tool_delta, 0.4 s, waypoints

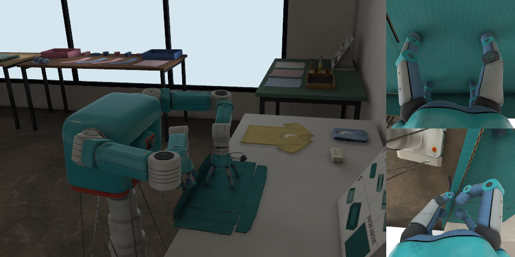R -64 726 1287, 4 100 -1, 66 -3 -75, 3, tips 0 3 122, 19 0 91, 0 20 91, -19 0 91. L 88 769 1415, 0 100 0, 48 0 -88, 126, tips 0 73 123, 73 0 123, 0 -73 123, -73 0 123. Base. Camera 781, -1 35 94, 100 4 0

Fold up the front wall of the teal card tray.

R491485502500500500497t500505497i500500500m500500500r500500501 L500497517501499501492t500495502i490500503m500517505r507500503 B500500500
